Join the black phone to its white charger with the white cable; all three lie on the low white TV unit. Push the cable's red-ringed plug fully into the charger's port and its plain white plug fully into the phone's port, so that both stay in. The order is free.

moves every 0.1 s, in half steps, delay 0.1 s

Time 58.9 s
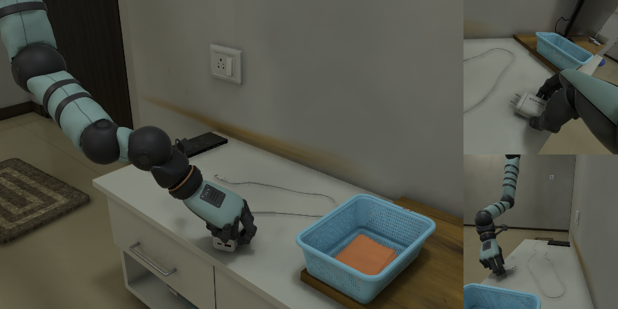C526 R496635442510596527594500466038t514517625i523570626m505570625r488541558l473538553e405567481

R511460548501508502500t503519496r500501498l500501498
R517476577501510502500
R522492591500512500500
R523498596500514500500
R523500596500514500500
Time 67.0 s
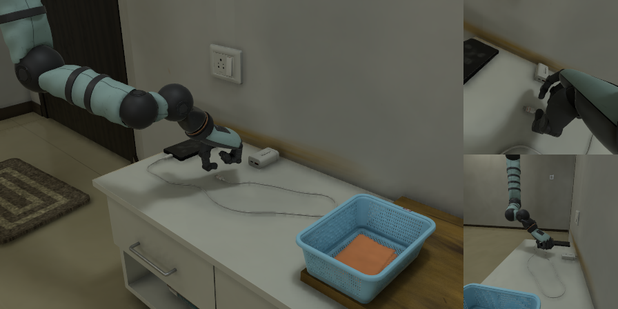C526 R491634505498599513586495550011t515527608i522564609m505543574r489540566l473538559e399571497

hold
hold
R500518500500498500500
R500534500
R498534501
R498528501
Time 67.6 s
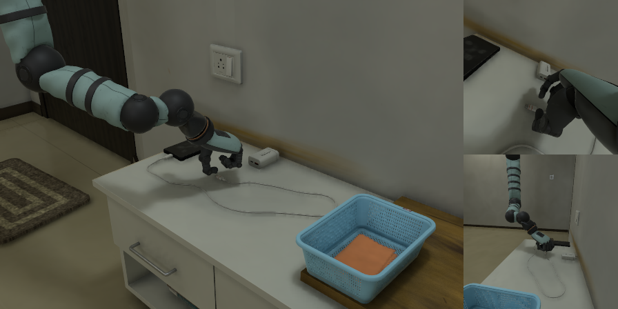C526 R491639505498599513586495551011t515528608i523565609m505543574r489540566l473538560e400570497

R498522501
R500514500
R500508500500498500500
hold
hold
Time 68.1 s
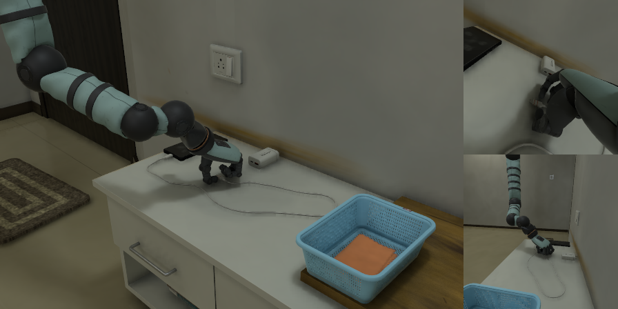C526 R491643505498599513586495551011t515528608i523565609m505543574r489540566l473538560e400570497

hold
hold
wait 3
R500502500
hold
hold
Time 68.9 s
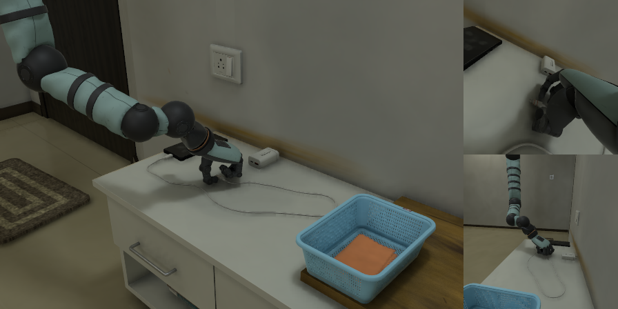C526 R491644505498599513586495552011t515528608i523565609m505543574r489540566l473538560e400570497

hold
Rt500503500i500497500
Rt500505500i499495500
hold
Rt500503500i499495500
Ri500495500
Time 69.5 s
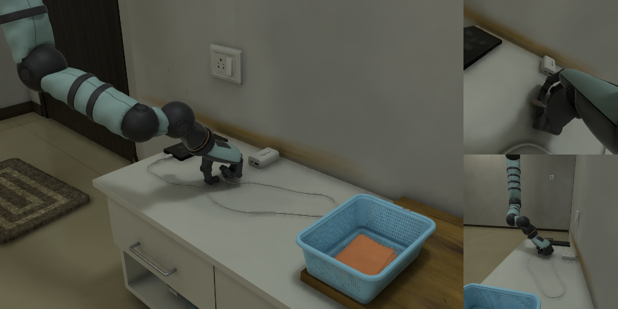C526 R491644505498599513586495552005t515532608i522561610m505543574r489540566l473538560e400570497

Rt500502500i500495500
Rt500503500i500495500
Rt500504500i500495500
R500502500t500500499i500499499l500500499
R498504501t501503498i500497497m500500498r500500499l500500498
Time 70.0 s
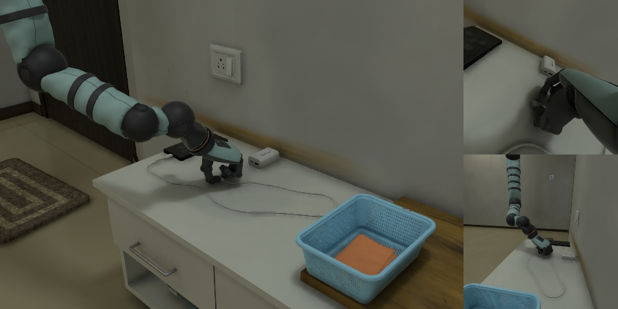C526 R491644505498599513586495552000t515535609i522555611m505543574r489540566l473538560e400570497

Rt501505497i500495496m500500497r500500497l500500497
Rm500500497
R500504500t501506498i500494497m500500497r500500497l500500498
Rm500500497r500500497l500500498
R500502500m500500497l500500498
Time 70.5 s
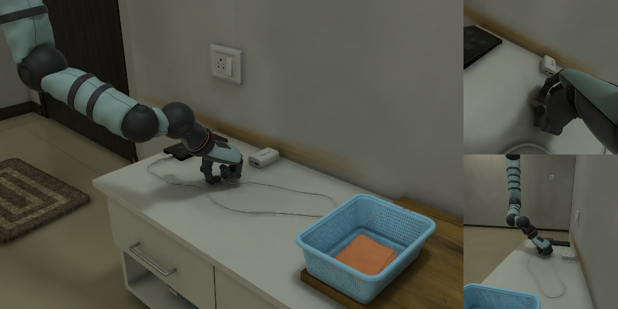C526 R491644505498599513586495552000t515535608i522555609m505544570r489540562l473538556e400570497

Rm500500497r500500497l500500498
hold
Rm500500497r500501497l500501498
hold
Rm500500497r500501498l500501498
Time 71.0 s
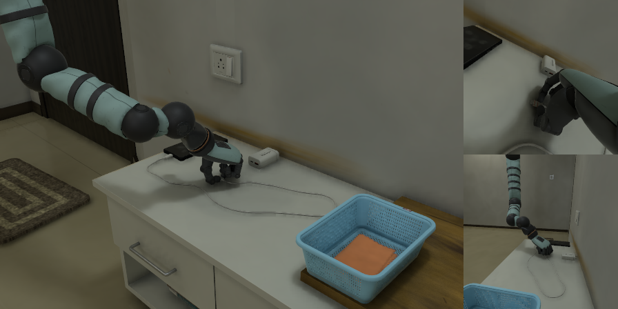C526 R491644505498599513586495552000t515535608i522555610m505544565r488541557l473539553e400570497

hold
R500498500500504500500t501508497i499491495m500501499r500501499l500501498
R500490500500508500500t501509496i499490494m500501499r500502499
R498484501500516500500t501510496l500501499
R500484500500528500500i499490494
R498486501500534500500t502510496
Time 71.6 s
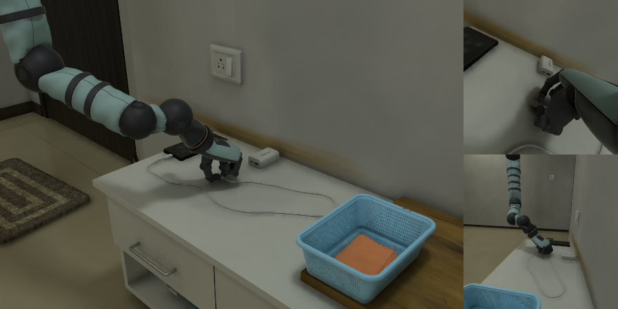C526 R491642505499599513590495543000t515535608i522554610m505545563r488543556l472540551e395571500

R498486501500536500500
R500488500499536498500
R501488502499536498500
R504488505500536500500
R507490505500536500500
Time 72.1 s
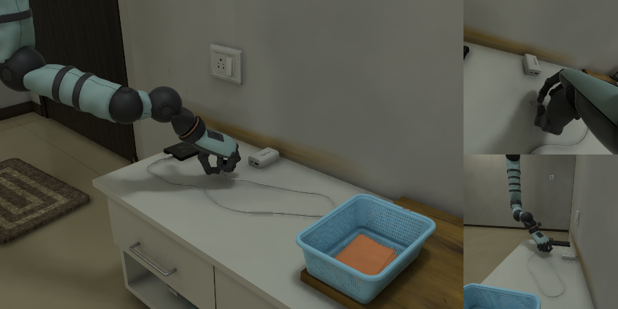C526 R491639505503599513599495513000t514536608i522555610m505545563r488543556l472540551e385572504

R509492505499538498500
R509494508499538498500
R508498509499536498500
R509500508500536500500i499489492
R511500507500536500500
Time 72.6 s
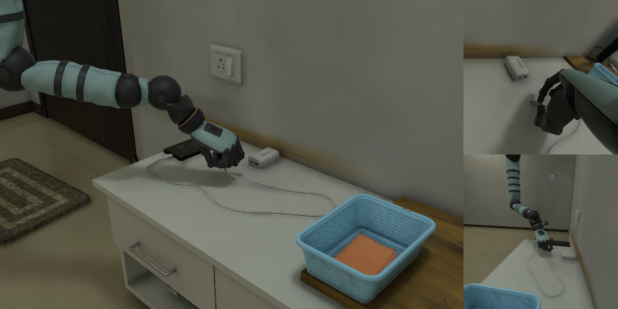C526 R493637507508599511597495478000t514536608i522555610m505545563r488543556l472540551e381572504

R512502508497536500500
R511502509497536500500
R511502509500536500500
R511504509500536500500
R511504509500538500500
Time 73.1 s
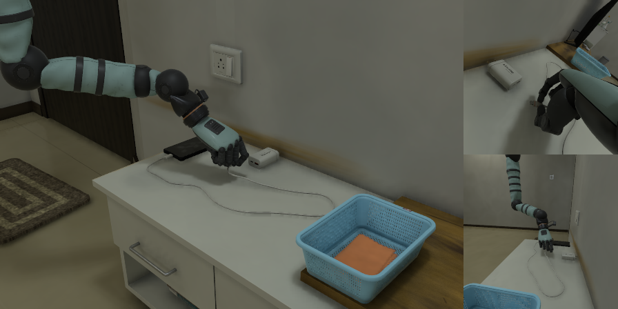C526 R496637509511599508584495446000t514536608i522555610m505545563r488543556l472540551e389572506

R511504509500538500500
R511504509498536501500
R509506508498536501500t503509496
R509506508500536500500
R511506509500528500500
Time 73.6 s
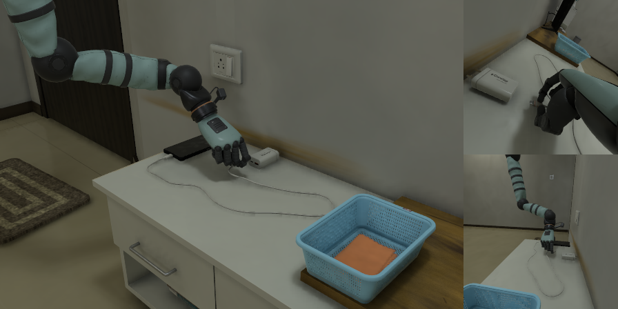C526 R499638512514599504560495420000t514536608i522555610m505545563r488543556l472540551e403570514

R512506511500516503500
R511506509500506503500
R508506506
R504504505
hold
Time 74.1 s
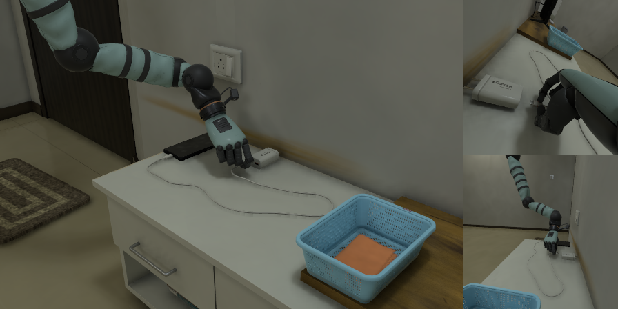C526 R502640514514599502548495412000t515536608i522555610m505545563r488543556l472540551e412566520

R501500502
hold
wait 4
Rt503509497i499488492
hold
hold
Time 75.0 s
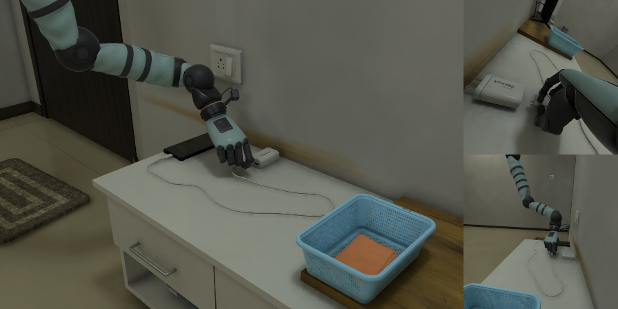C526 R502640514514599502548495412000t515536608i522555610m505545563r488543556l472540551e412566520

R503502503499502496500
R506504508498506494500
R508504509498506494500
R509504508499506493500
R507504505498504494500
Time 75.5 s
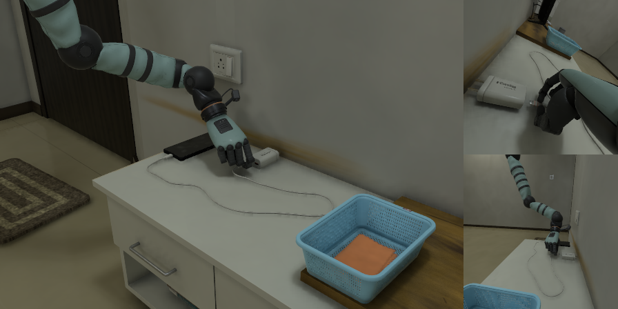C526 R503641516517598500545493411000t515535608i521554610m505545563r488543556l472540551e414565522

R504504505499504496500
R504502505
R503500503499502498500
hold
hold
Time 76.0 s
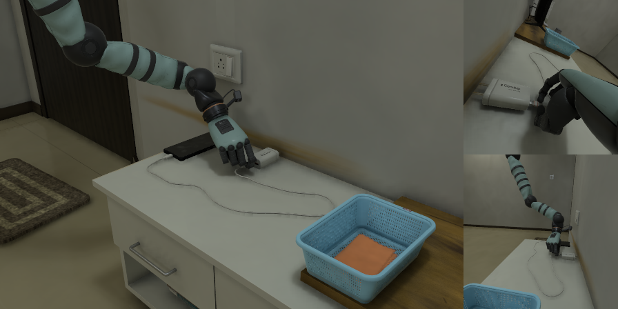C526 R505642517521598499541490409000t515535608i522554610m505545563r488543556l472540551e416564524

hold
hold
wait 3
R502500499500498503500
R503500500498498504500
R504498502497498505500
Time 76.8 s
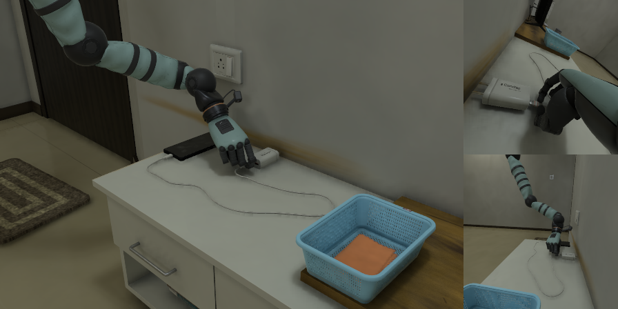C526 R505642517520598498542490410000t515535608i521554610m505545563r488543556l472540551e416564524

R503498503497498505500
R501498502497500505500
R500498500498500504500
hold
hold
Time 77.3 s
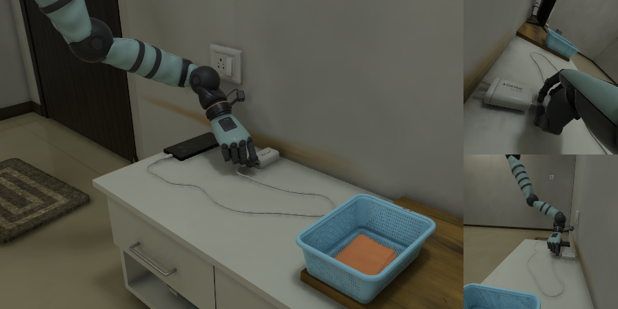C526 R505641517516599496543490411000t515535608i521554610m505545563r488543556l472540551e419563526

hold
hold
hold
Rt503508497i499488491
hold
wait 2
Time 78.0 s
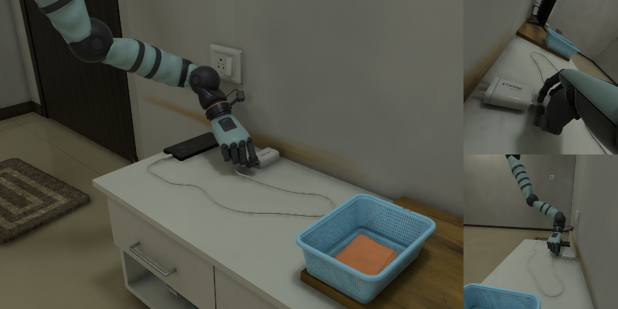C526 R505641517516599496543490411000t515535608i521554610m505545563r488543556l472540551e419563526

hold
R500500503
hold
hold
hold
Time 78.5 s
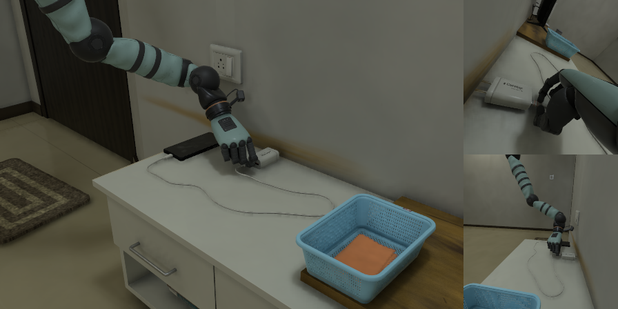C526 R505641517516599496543490411000t516535608i521554610m505545563r488543556l472540551e419563526

R500500500
hold
hold
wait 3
R500500500501498502500
R500500500501496502500
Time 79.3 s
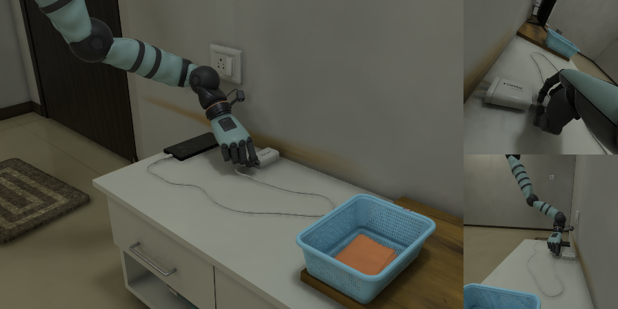C526 R505641517516599496543490411000t516535608i521554610m505545563r488543556l472540551e419563526

R500500500501494502500
R500500500503494500500
R502500499503496500500
R502500499501498502500
hold
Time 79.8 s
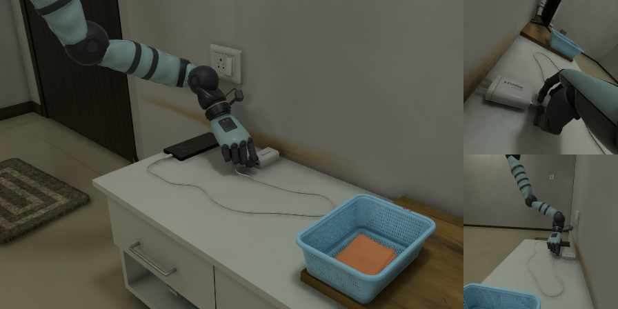C526 R505641517514599499548492412000t516535608i521554610m505545563r488543556l472540551e417564524

hold
hold
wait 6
R498500501
hold
R501500502
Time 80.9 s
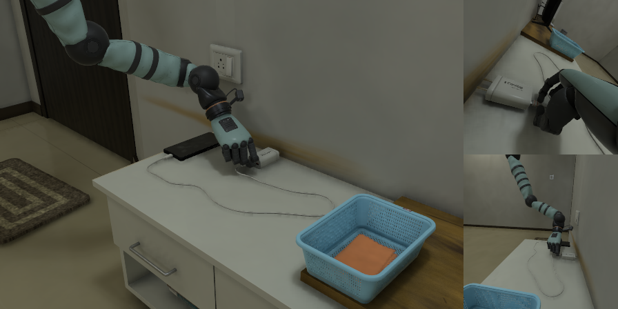C526 R505641517514599499548492412000t516535608i521554610m505545563r488543556l472540551e417564524

hold
R503500503
R503500503
hold
hold
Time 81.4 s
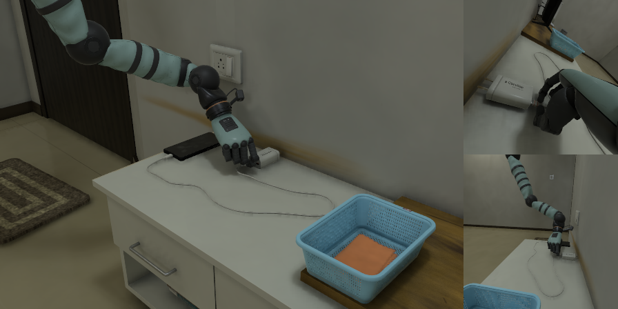C526 R505641518514599499548492413000t516535608i521554610m505545563r488543556l472540551e418564524

hold
hold
hold
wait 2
R503500500
R504500502
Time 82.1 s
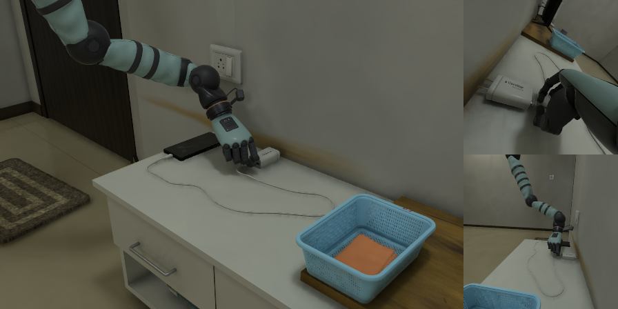C526 R505641518514599499548492413000t516535608i521554610m505545563r488543556l472540551e418564524

R505500503
R505500503
R505500503
R505500503
hold
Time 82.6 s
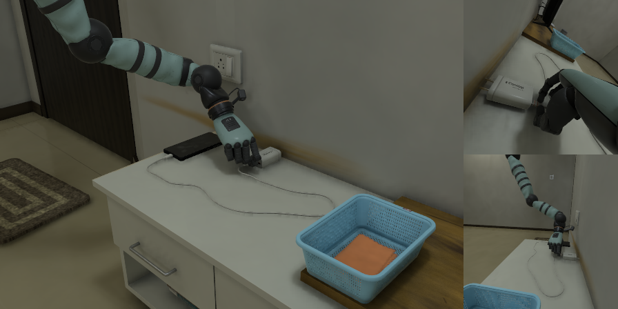C526 R506641518514599499548492412000t516535608i521554610m505545563r488543556l472540551e419563525

hold
hold
Rt501508498i499488490
hold
hold
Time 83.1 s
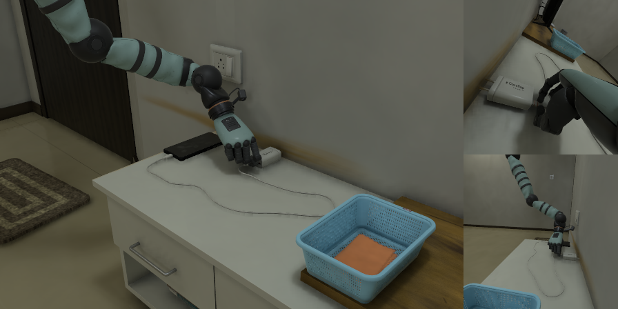C526 R507641518514599499548492412000t515535608i521554610m505545563r488543556l472540551e419563525

R504498505500502500500t502510497i499487490
R505498506500504500500
R506498508500504500500
R506498508500504500500
hold
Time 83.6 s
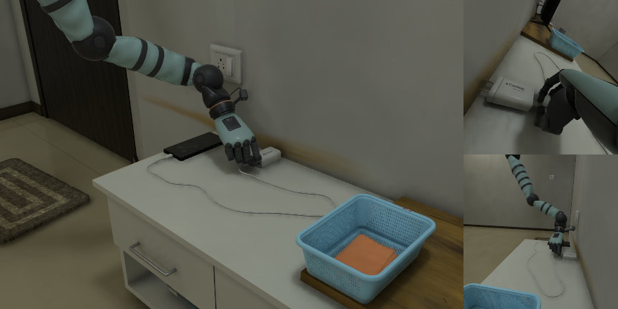C526 R507641519514599498545492411000t514535609i521554610m505545563r488543556l472540551e421562527

R505498506
hold
hold
hold
R509498505503508497500t504510496
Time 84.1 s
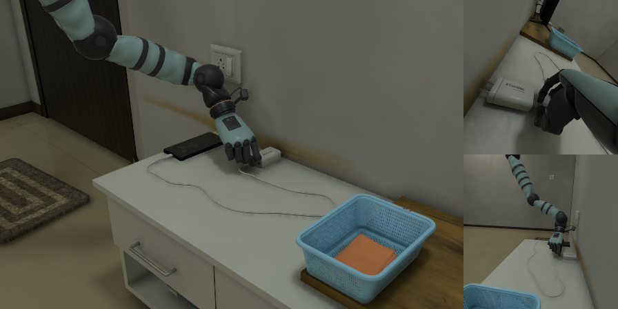C526 R507641519514599498545492411000t514535609i521554610m505545563r488543556l472540551e421561527

R511496504503514497500
hold
R508496506502502499500
hold
hold
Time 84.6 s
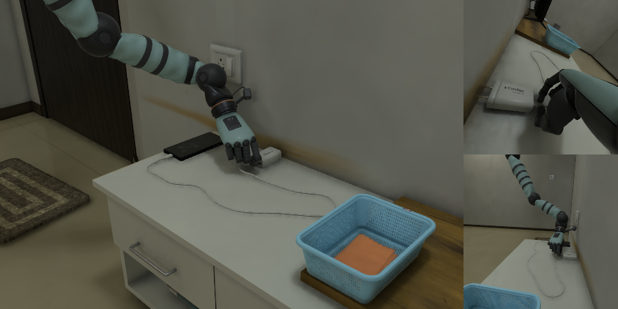C526 R507641519515599499539493408000t514535608i521554609m505545563r488543556l472540551e424560528

hold
R508498509500504500500
R510498512500508500500
hold
hold
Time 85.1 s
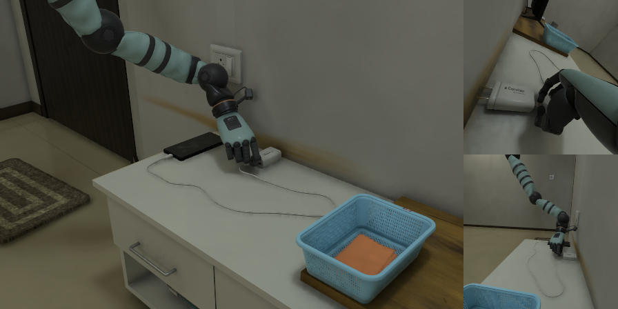C526 R508641519515599498535493407000t513535608i521554610m505545563r488543556l472540551e426559530

hold
hold
hold
R512496508
R516496510t506510497
hold
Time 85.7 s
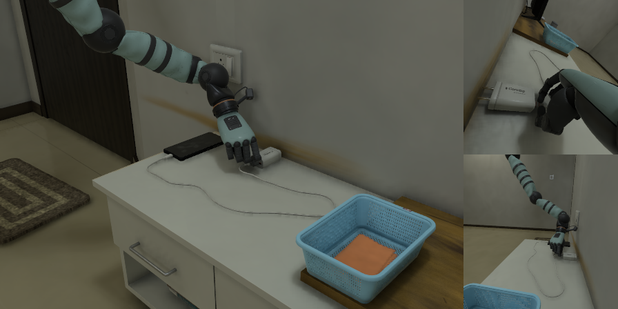C526 R508641519514599498535493407000t513535608i521554609m505545563r488543556l472540551e426558530

R515494511502498499500
hold
hold
hold
R516494513
R519494513499498498500
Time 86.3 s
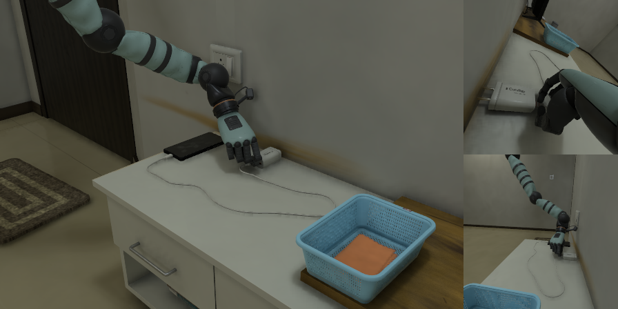C526 R508641519515599499536493407000t513536608i521554610m505545563r488543556l472540551e426558530

hold
R516494513502498499500
hold
Rt507510496
hold
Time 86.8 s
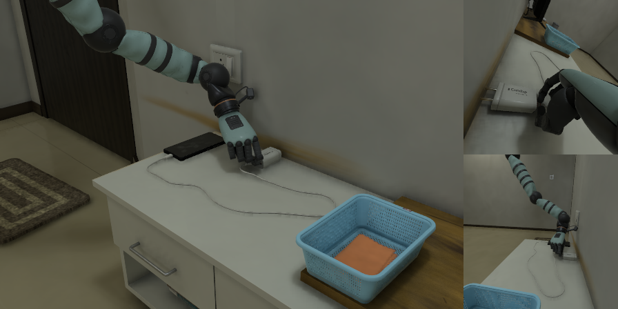C526 R509641519515599498537493407000t513535609i521554610m505545563r488543556l472540551e427558530

hold
hold
hold
hold
hold
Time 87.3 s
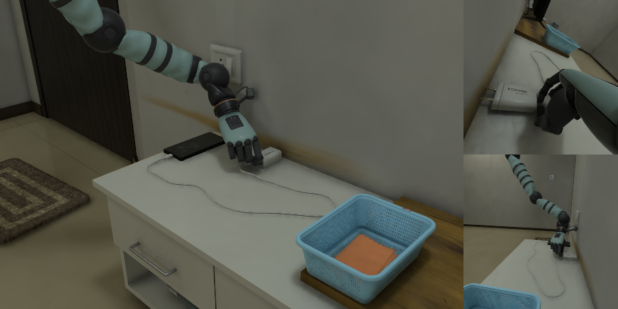C526 R509641519515599498537493407000t514535609i521554610m505545563r488543556l472540551e427558530

R515494511500494500500
R515494511500488500500t506513494i499485488
Ri499484487
Rt506514493
hold
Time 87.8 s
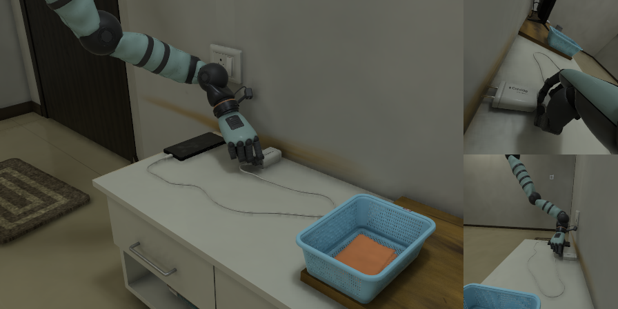C526 R509641520514599499541493409000t515535609i521554610m505545563r488543556l472540551e425559529

hold
hold
R513496510502492499500
R512496508502484499500
R512496505502482499500
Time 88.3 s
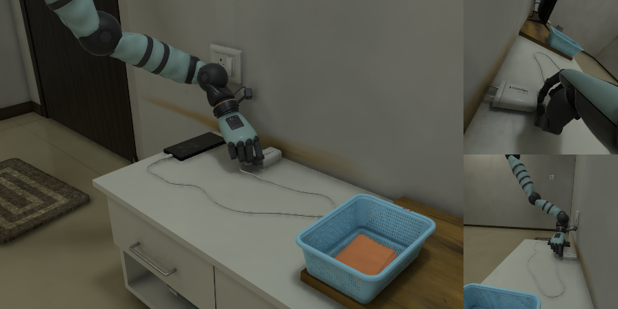C526 R509641520514599499543493410000t515535609i521554610m505545563r488543556l472540551e424560528

R509496505500484497500
R509496505499490498500
R508496506500496500500
hold
hold
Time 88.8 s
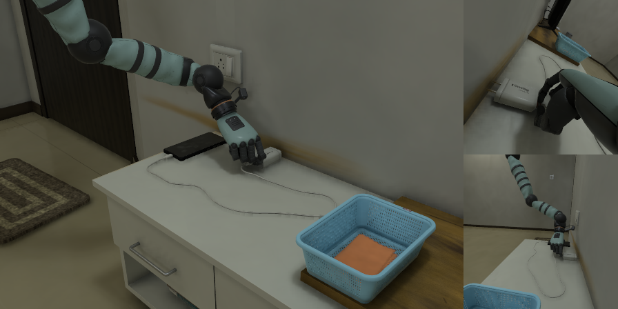C526 R509641520515599501553493415000t515535609i521554610m505545563r488543556l472540551e419563524

hold
R511496507
R512496508
R513494510
R513494513
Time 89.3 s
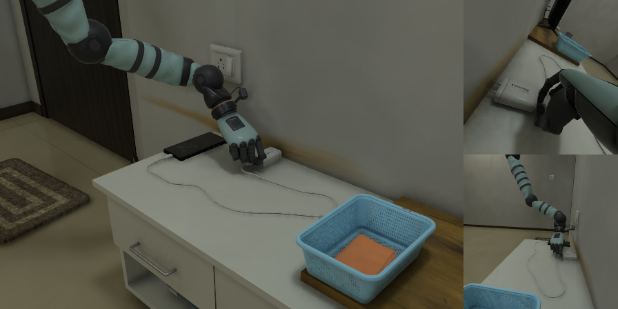C526 R509641519514599501553493415000t515535609i521554610m505545563r488543556l472540551e419563524

hold
R515494511
hold
hold
hold
R513496513
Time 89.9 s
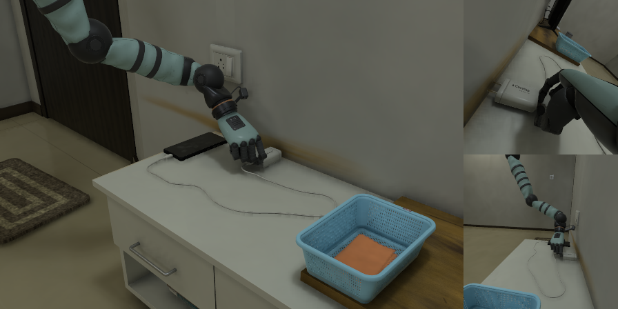C526 R509641520514599501553493415000t515535609i521554610m505545563r488543556l472540551e420563525

R516494513
R517494514
R517494514502502499500
hold
hold
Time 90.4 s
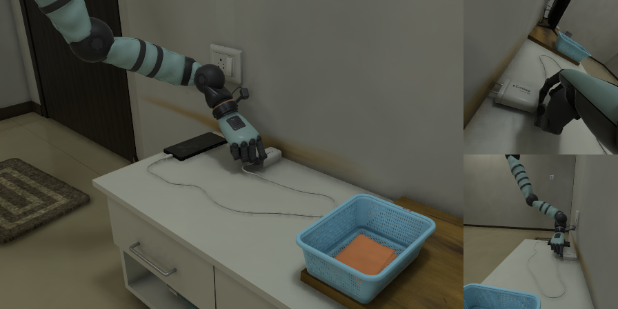C526 R510641520514599501552493415000t514535608i521554610m505545563r488543556l472540551e420562525

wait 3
R513494513t507513494i499485488
R511494509t507512495i499486489
R508496506500500500500t506511495i499487490
R507498505
R504500502t506510496i499487491
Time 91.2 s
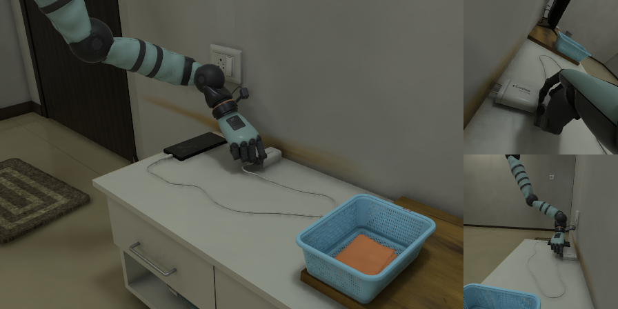C526 R510641520514599501552493415000t515535609i521554610m505545563r488543556l472540551e420563525

R500500500i499488491
R496500495498502501500
R492500491
R487500487500500500500t503510496
R480500483
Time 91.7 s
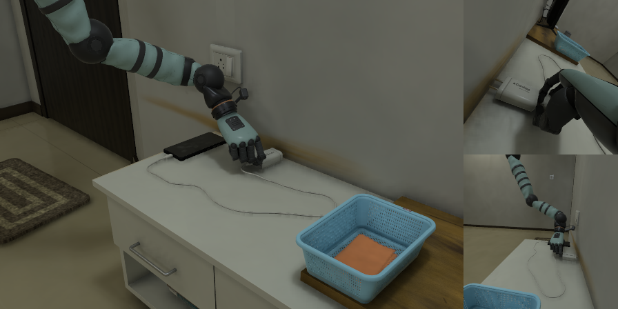C526 R509641519514599501551493414000t517535609i521554610m505545563r488543556l472540551e419563524

R483500483
R490500488
R496500495
hold
hold
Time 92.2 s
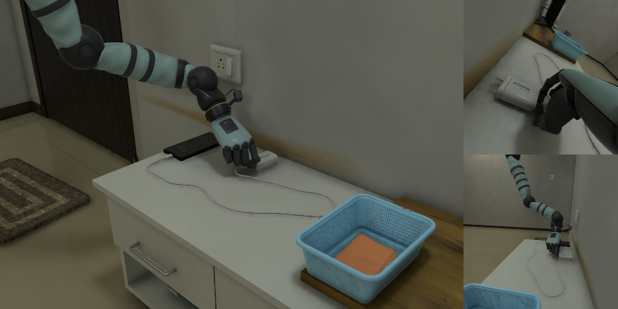C526 R505641516514599501552493415000t517534609i521554610m505545563r488543556l472540551e414565521

Rt502508497i499491494
Rt501503499i500497498
Rt500499500i500501500
hold
Rt500499500i500501500
Rt500499500i500501500
Rt500496500i500504500
Rt500492500i501508500m500499503r500499503l500499502
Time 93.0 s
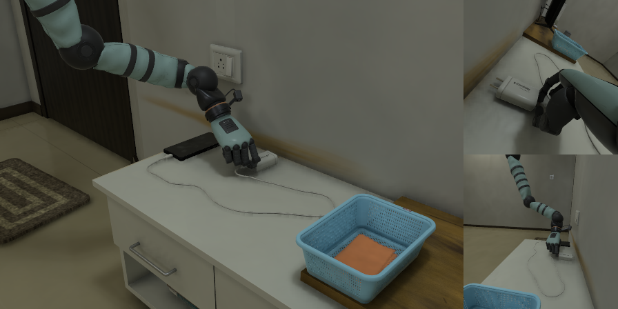C526 R505641516514599501552493415002t517533609i522556610m505545563r488543556l472540551e414565521

Ri501508500m500499507r500497506l501498505
Rt499497499m500498507r500497507l501498506
Rt499501500m500500506r500498506l500499505
Rt499502500m500500505r500500504l500500504
Rr500500503
